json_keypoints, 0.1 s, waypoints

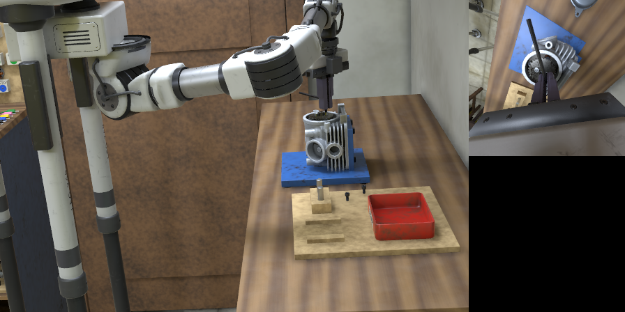R 661 190 168, 0 0 -100, 76 65 0, 4. Base. Camera 628 -1573 657, -10 94 -32, 99 8 -8
{"arm": {"points": [661.1, 190.5, 287.9, 651.6, 182.1, 167.9, 669.9, 198.0, 167.8]}, "base": [0.0, 0.0, 0.000]}

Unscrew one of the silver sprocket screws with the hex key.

{"arm": {"points": [662.4, 189.7, 286.4, 657.0, 180.8, 166.4, 667.7, 197.7, 166.4]}, "base": [-0.5, -0.2, 0.000]}
